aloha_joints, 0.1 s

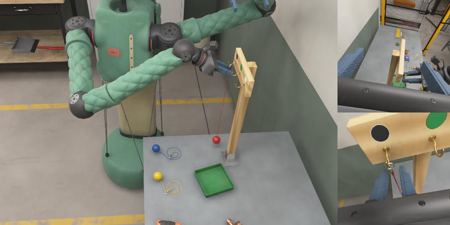R joints 83 -14 -58 93 -100 62 4, 501 525 491, -15 87 -47, 99 16 0, 22. L joints 68 116 -10 126 -85 75 35, 393 581 718, 90 22 -38, 21 -98 -8, 110. Torso joints 663. Camera 1574 377 1279, -71 -6 -70, -10 99 2
[1.184, 2.017, -0.171, 2.206, -1.486, 1.310, 0.607, 1.00, 1.453, -0.247, -1.016, 1.624, -1.747, 1.074, 0.067, 0.20, 0.663]

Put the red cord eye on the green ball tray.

[1.184, 2.017, -0.171, 2.206, -1.486, 1.310, 0.607, 1.00, 1.453, -0.248, -1.016, 1.623, -1.748, 1.074, 0.068, 0.04, 0.663]
